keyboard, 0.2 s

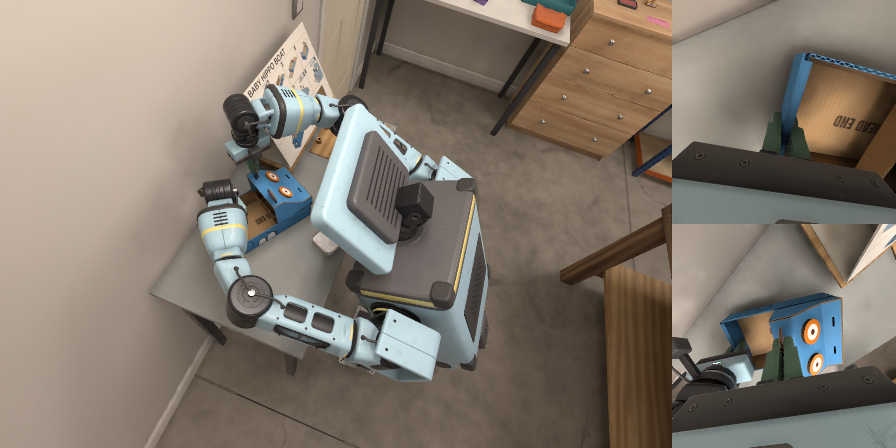R -149 817 633, 6 100 0, 78 -4 63, 3. L -217 975 504, 0 100 0, 78 0 62, 9. Base. Camera 1881, 10 87 49, 99 -12 0

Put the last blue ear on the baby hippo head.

R> d1 f5 z17 L> x9
